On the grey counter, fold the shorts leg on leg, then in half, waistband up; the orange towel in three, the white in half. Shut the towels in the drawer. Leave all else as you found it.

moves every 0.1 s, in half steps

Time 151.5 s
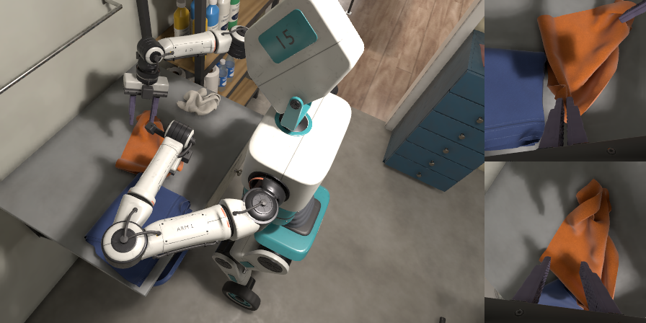C556 R443722428481596478595524522054e521670479 L474734394486597521531484594006e463672307

R477516478487526498497
R477516478487524498500
R478516476486524495500
R477516478486524495500
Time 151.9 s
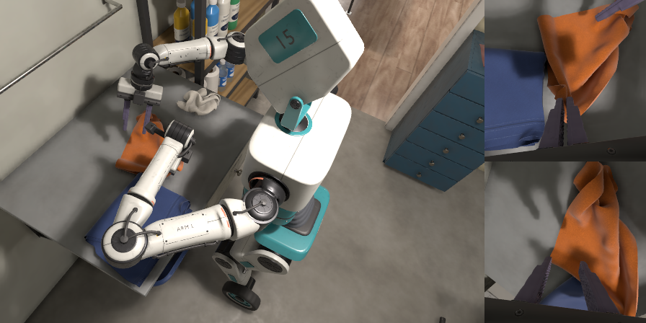C556 R438726423479594472598522500051e518673476 L474734394486597521531484594006e463672307

R478518476487524498500
R479518477487526498500
R479518477487526498500
R478520476485524496500
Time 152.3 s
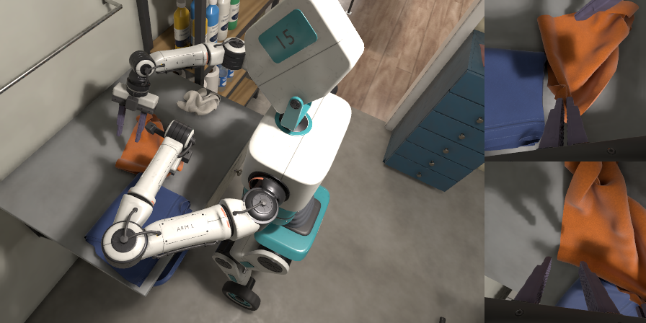C556 R433730418476591467596518479051e517677473 L474734394486597521531484594006e463672307

R479522477485524496500
R479522477487524498500
R479524477488524496500
R481524476488526496500
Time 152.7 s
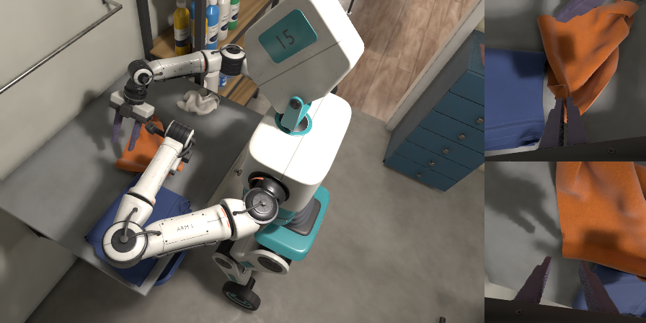C556 R429735413473588462591511460051e515681469 L474734394486597521531484594006e463672307

R481526476487526498500
R482526477485524496500
R481524479485524496500
R485520479490520497500
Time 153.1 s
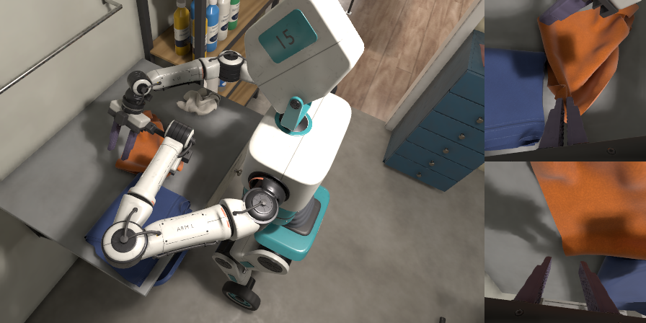C556 R425741407468585459582503442051e515685467 L474734394486597521531484594006e463672307

R491516486494514498500
R495508494496508499500 L500500500
hold
hold
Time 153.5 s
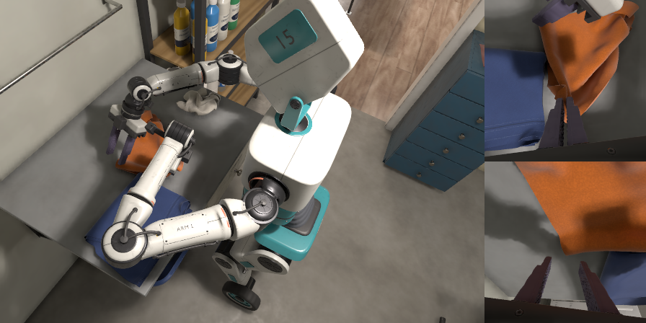C556 R423743405466584458578500437051e514687466 L474734394486597521531484594006e463672307

R500500500
hold
R500502500
R502504501500498500500
R503508502498496499500
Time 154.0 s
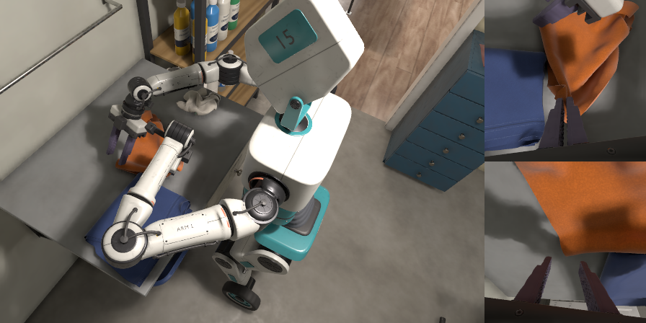C556 R423744405466584457578500438051e514687466 L474734394486597521531484594006e463672307

R504510505497496498500
R503510502500496497500
R503510502500494497500
R504510501
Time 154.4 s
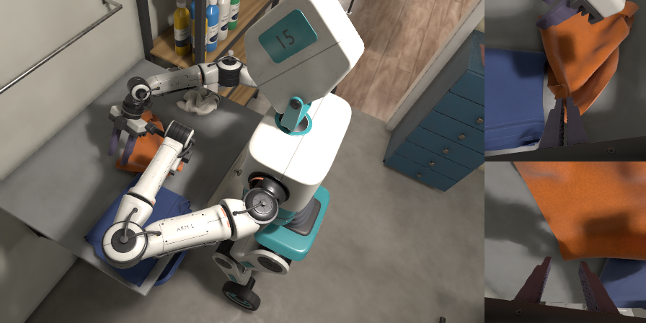C556 R424746406469584455580498441051e514689465 L474734394486597521531484594006e463672307

R502512501498496499500
R502512501498496499500
R503510500498496499500
R503510500498496499500
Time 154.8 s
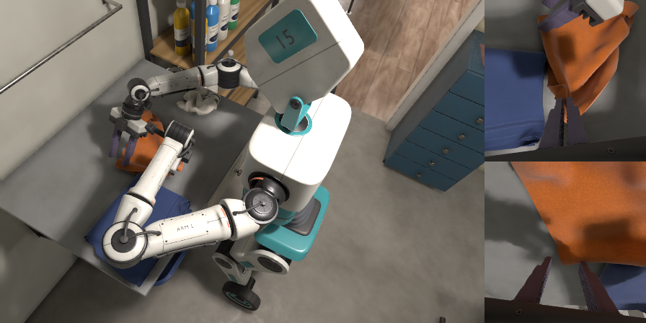C556 R425748406471584453582496443051e514690464 L474734394486597521531484594006e463672307

R501512498500496497500
R500512500
R500510500
R499510502
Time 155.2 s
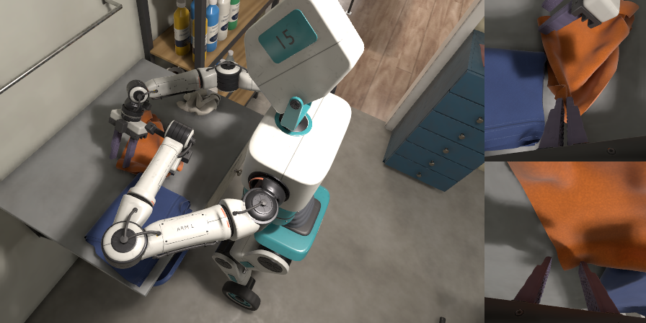C556 R425751406473584453583495444051e514691463 L474734394486597521531484594006e463672307

R499512502
R500512500
R500512500
R500512500
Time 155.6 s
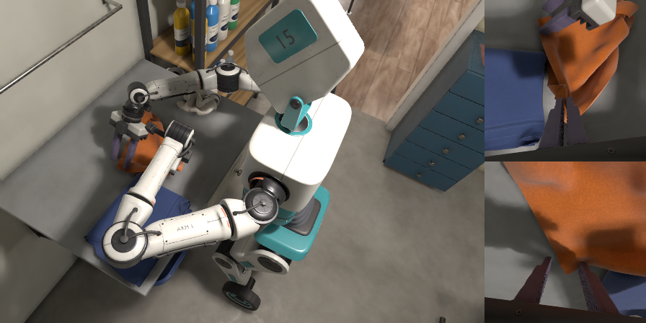C556 R425753406473584453583495444051e514693462 L474734394486597521531484594006e463672307

R500512500
R500512500500500500500
R500500500
hold
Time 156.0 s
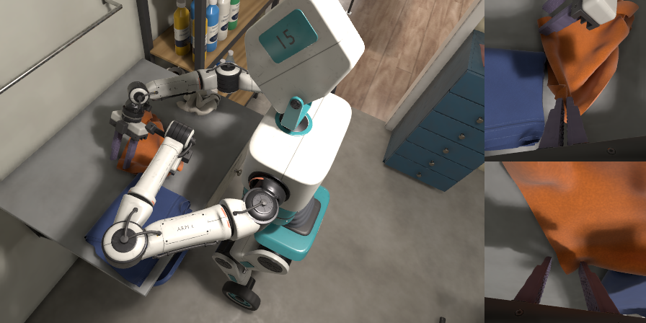C556 R425753406473584452583495444051e514693462 L474734394486597521531484594006e463672307

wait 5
R500504500
hold
R500506497
R500506497500500500494
R500504500
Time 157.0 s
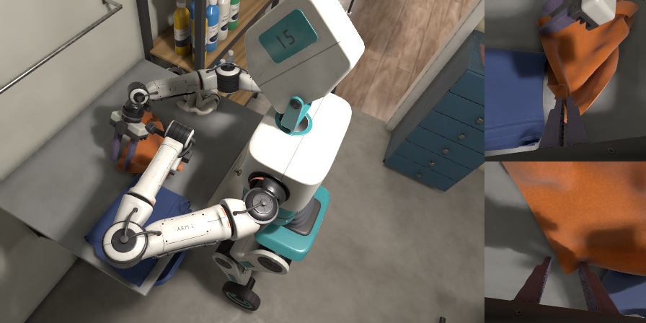C556 R425753406473584452583495444050e514693462 L474734394486597521531484594006e463672307

R500504500
hold
R500504500502500501494
R501504498
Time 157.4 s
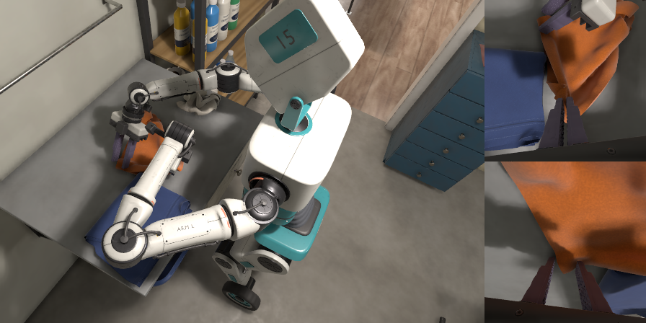C556 R425753406473584452583495444039e514693462 L474734394486597521531484594006e463672307

R503506500500500500493
R504506498
R504504498501500498494
R504506498
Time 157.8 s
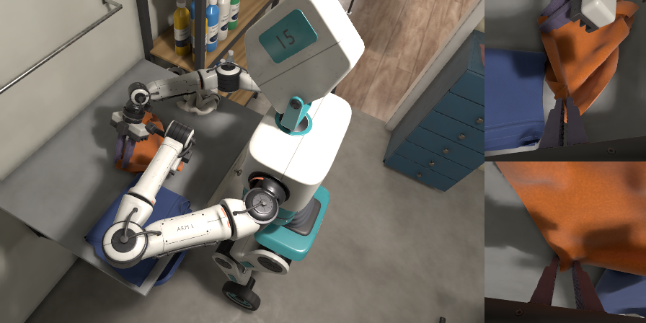C556 R426753405473584452583494445026e514693463 L474734394486597521531484594006e463672307

R504506498502500501495
R505506496
R504506498500500500494
R505506496
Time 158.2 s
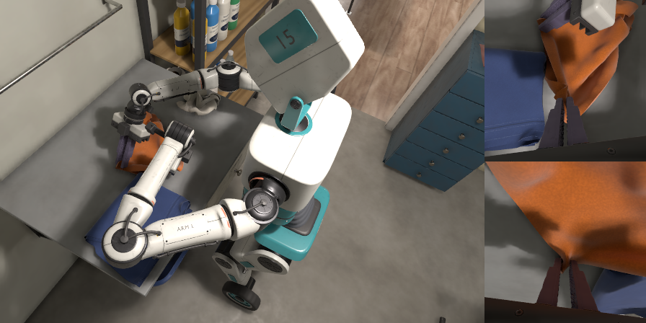C556 R426753405473583452583495445015e515693464 L474734394486597521531484594006e463672307

R504506498501500498494
R505506496
R504508498502500501497
R506506499
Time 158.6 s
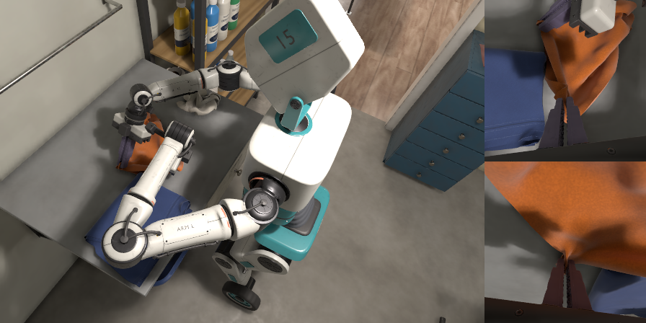C556 R427753404472583452583496445006e515693465 L474734394486597521531484594006e463672307

R506506499
R505506496
R505506496
hold
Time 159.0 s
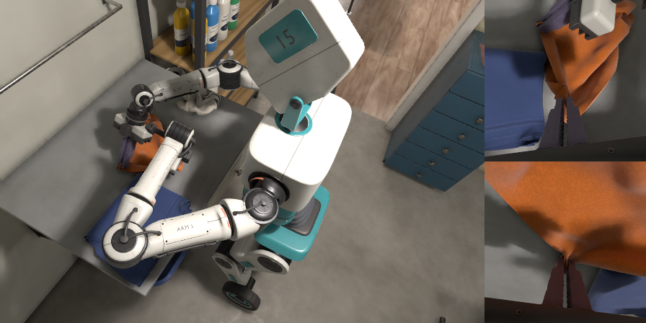C556 R428753404472583452583496444006e515693466 L474734394486597521531484594006e463672307

hold
hold
R503508500500500497500
hold
R503508500501500498500
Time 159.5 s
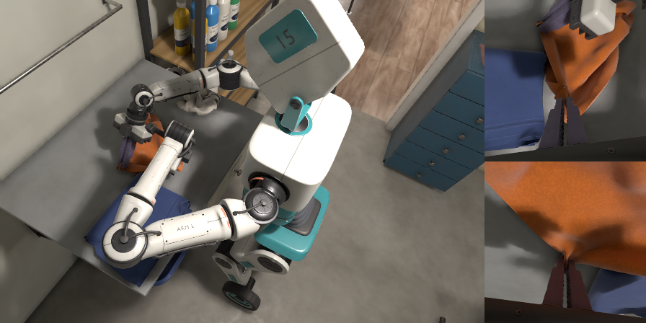C556 R428753404473583452583495444006e515693466 L474734394486597521531484594006e463672307

hold
hold
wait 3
R503500500501502498500 L500496500
R503492500500502500500 L502490501
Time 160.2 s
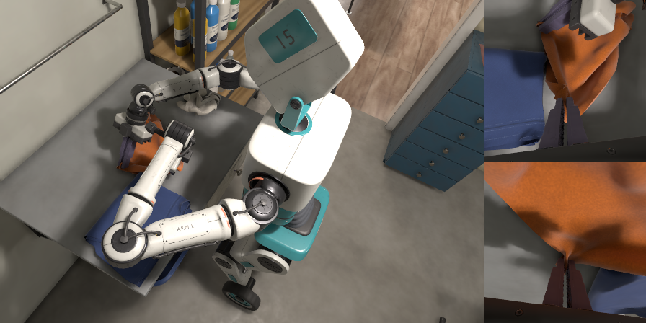C556 R428752404472584453582495444006e515693467 L474733394486597521531484594006e463672307

R500482503499504502500 L504486501
R499472504500506503500 L506482499500500503500
R500466507500508503500 L506478499
R501462508499508502500 L504476501502502501500
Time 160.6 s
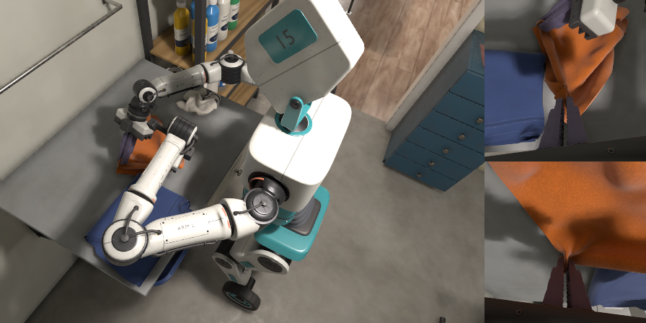C556 R428746405468583454580497440006e516690470 L475729394484596522531484594006e463670308

R502462511498508503500 L503476502
R503462512499508504500 L503478500
R504462515500508503500 L503476500500500503500
R504460515500508503500 L503476500
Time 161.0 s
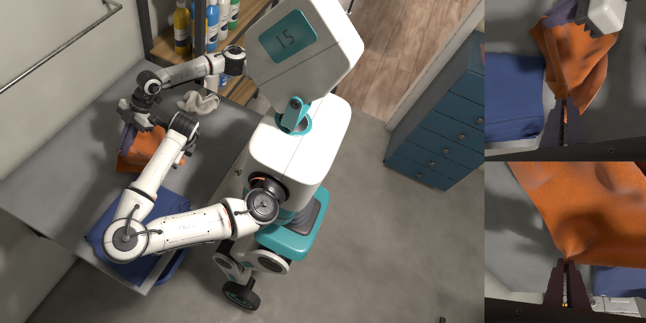C556 R429737408463582456576499435006e518685476 L475723394483596523532483593006e463668308

R505462516499510504500 L500476500500502503500
R505462516499510504500 L499478502500502503500
R506462519498512503500 L498478499502502504500
R507460525498514506500 L495478496502502507500
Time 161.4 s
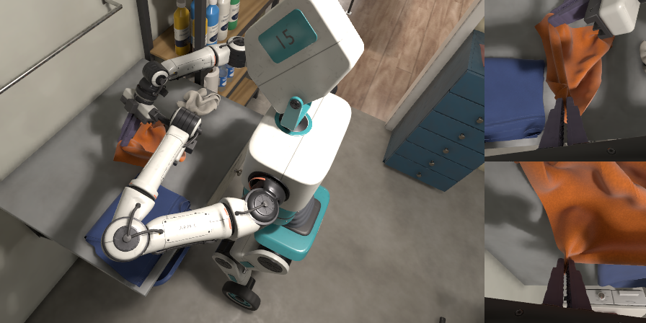C556 R430729412457580459570500428006e521681481 L475718394481595524534483593006e464666308

R509460529498516506500 L494478495502504507500
R512460531498516506500 L494476495502504507500
R513462532498516506500 L492476494504502508500
R514460535498514506500 L489478494504502508500
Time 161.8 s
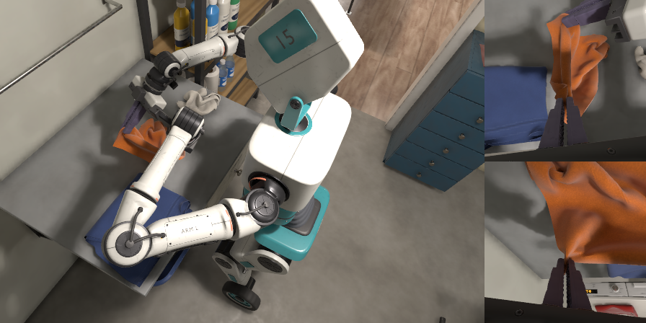C556 R433720419448577463560503420006e526676489 L473713393476593527537483591006e465664305

R515460536500514507500 L491478496502504507500
R515460536500516507500 L491474496502504507500
R515460536498516506500 L490472500503504510500e507486490
R517458535498516506500 L490472503503504510500
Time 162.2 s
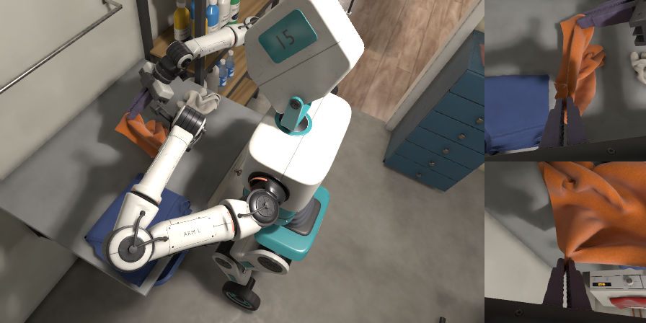C556 R436710428439573469550505413006e533671496 L471707392471591530541484590006e467663303

R521458535498518506500 L488468506504504511500
R523458537500518507500 L484466508506506512500
R524458538500518507500 L483464510506506512500
R526458539498518506500 L482462511503504512500
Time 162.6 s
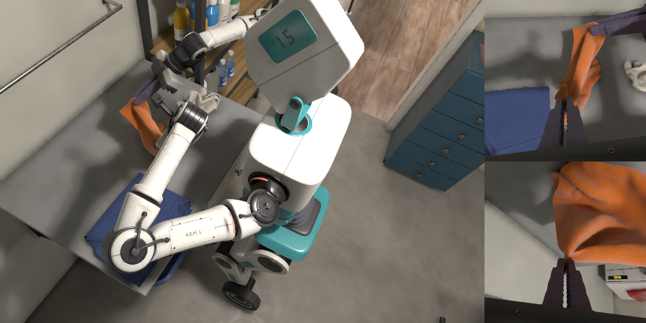C556 R441701436432569478537506407006e540666502 L468699394464587535546484587006e468661302

R530456537498518506500 L482460511503504512500
R533458537500518507500 L483460513505506514500
R533456532500518507500e536470515 L483458513506506512500
R533456529498518506500e533472512 L484458511506506512500
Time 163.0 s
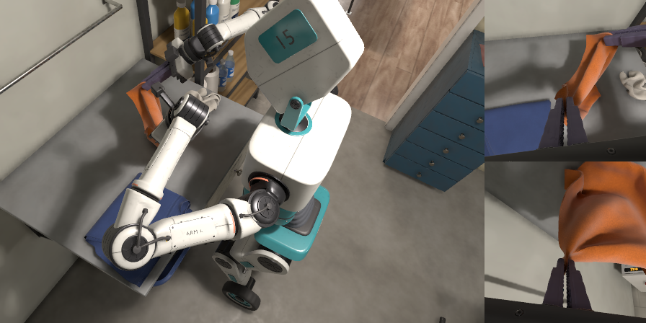C556 R448691444425565487523507403006e548661507 L464690397458582539551486585006e468658303

R531454525498518506500 L487456510505506514500
R533452522498518506500 L492454511505504514500
R537448517498516506500 L494452511505504514500
R542448514499516504500 L496448512505506514500e507480500
